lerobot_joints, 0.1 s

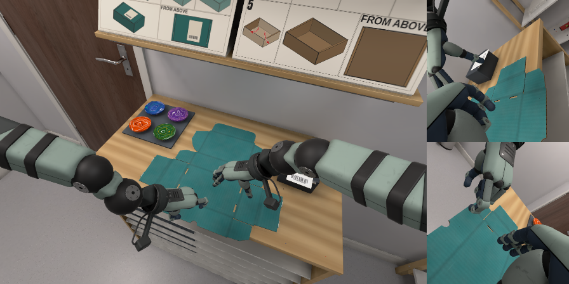R joints 115 30 52 101 23 -24 -93, 482 -49 130, 0 0 -100, 9 100 0, 81, tips 13 -10 103, 18 89 104, 3 90 105, -11 90 102. L joints 107 42 57 135 24 30 -68, 396 43 100, 10 -12 -99, -62 77 -16, 33, tips 13 -8 92, 13 -71 93, 5 -37 62, -9 -34 56. Torso joints 783. Base. Camera 192 -69 645, 64 17 -75, 29 -96 2
{"right_j1.pos": 115.5, "right_j2.pos": 30.2, "right_j3.pos": 51.7, "right_j4.pos": 100.6, "right_j5.pos": 22.8, "right_j6.pos": -23.8, "right_j7.pos": -93.2, "right_grip.pos": 100, "right_thumb_x.pos": 12.5, "right_thumb_y.pos": -10.4, "right_thumb_z.pos": 103.3, "right_index_x.pos": 17.7, "right_index_y.pos": 89.0, "right_index_z.pos": 104.3, "right_middle_x.pos": 3.3, "right_middle_y.pos": 89.6, "right_middle_z.pos": 105.3, "right_ring_x.pos": -10.5, "right_ring_y.pos": 89.9, "right_ring_z.pos": 102.2, "left_j1.pos": 106.9, "left_j2.pos": 42.3, "left_j3.pos": 56.6, "left_j4.pos": 134.6, "left_j5.pos": 23.7, "left_j6.pos": 29.6, "left_j7.pos": -67.9, "left_grip.pos": 41, "left_thumb_x.pos": 13.1, "left_thumb_y.pos": -8.1, "left_thumb_z.pos": 91.9, "left_index_x.pos": 12.5, "left_index_y.pos": -70.6, "left_index_z.pos": 92.6, "left_middle_x.pos": 5.0, "left_middle_y.pos": -36.6, "left_middle_z.pos": 62.2, "left_ring_x.pos": -8.6, "left_ring_y.pos": -34.0, "left_ring_z.pos": 55.8, "t1.pos": 783.1, "forward.pos": 0.0, "left.pos": 0.0, "turn_left.pos": 0.0}

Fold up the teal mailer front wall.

{"right_j1.pos": 115.6, "right_j2.pos": 30.4, "right_j3.pos": 51.6, "right_j4.pos": 100.9, "right_j5.pos": 22.8, "right_j6.pos": -23.7, "right_j7.pos": -93.3, "right_grip.pos": 100, "right_thumb_x.pos": 12.5, "right_thumb_y.pos": -10.3, "right_thumb_z.pos": 103.3, "right_index_x.pos": 17.8, "right_index_y.pos": 89.0, "right_index_z.pos": 104.3, "right_middle_x.pos": 3.3, "right_middle_y.pos": 89.6, "right_middle_z.pos": 105.3, "right_ring_x.pos": -10.6, "right_ring_y.pos": 89.9, "right_ring_z.pos": 102.2, "left_j1.pos": 107.0, "left_j2.pos": 42.0, "left_j3.pos": 56.6, "left_j4.pos": 134.7, "left_j5.pos": 23.9, "left_j6.pos": 29.9, "left_j7.pos": -67.5, "left_grip.pos": 41, "left_thumb_x.pos": 13.0, "left_thumb_y.pos": -8.1, "left_thumb_z.pos": 91.8, "left_index_x.pos": 13.2, "left_index_y.pos": -70.2, "left_index_z.pos": 92.7, "left_middle_x.pos": 5.0, "left_middle_y.pos": -35.9, "left_middle_z.pos": 62.2, "left_ring_x.pos": -8.6, "left_ring_y.pos": -34.1, "left_ring_z.pos": 55.8, "t1.pos": 783.1, "forward.pos": 24.5, "left.pos": 35.5, "turn_left.pos": -2.3}
